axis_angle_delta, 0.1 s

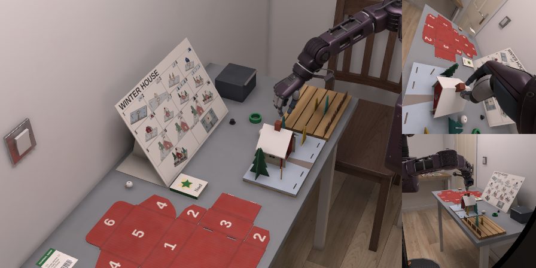R 464 29 184, 3 6 -100, 32 95 7, 6, tips 13 26 105, 13 53 106, 5 37 62, -8 34 56, -18 33 50. Base. Camera -381 1155 1242, 57 -53 -63, -71 -71 -5

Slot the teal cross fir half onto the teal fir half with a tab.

position: 0.4 -4.0 -0.1; rotation: 0.00 0.01 -1.00 10.0; gripper: 0.7; thumb: 0.0 0.0 0.0; index: 0.0 0.0 0.0; middle: 0.0 0.0 0.0; ring: 0.0 0.0 -0.1; little: 0.0 0.0 0.0
